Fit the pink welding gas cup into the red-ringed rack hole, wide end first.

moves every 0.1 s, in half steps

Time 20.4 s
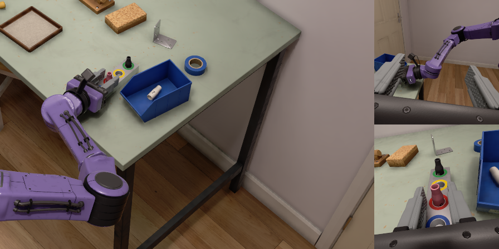C551 R483806530550524583586500449034e487767411 L398743521581507442442513420094e275729524

hold
R499496498
R496488493
R491474484500500500526
R484448473
R480422466
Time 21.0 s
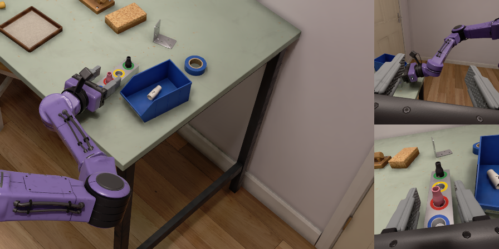C551 R481802527550525583586500449060e488765409 L398743521581507442442513420094e275729524

R480400466
R484396471
R488414480
R493442490
R496470495
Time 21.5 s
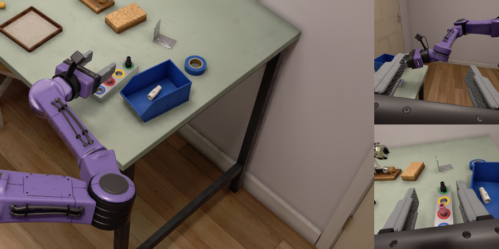C551 R478783522550525583586500449060e491757403 L398743521581507442442514420094e275729524

hold
hold
hold
hold
hold
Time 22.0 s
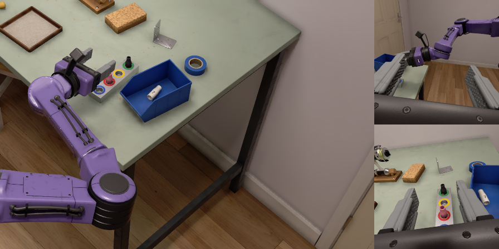C551 R478781521550524583586500449060e491756403 L398743521581507442442514420094e275729524

hold
hold
hold
hold
hold
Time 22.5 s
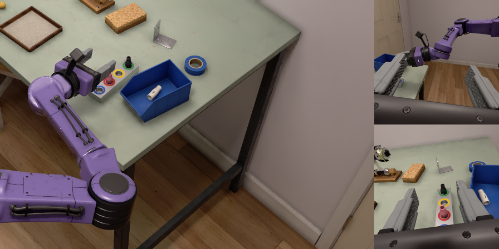C551 R478781521550524583586500449060e491756403 L398743521581507442442514420094e275729524

done
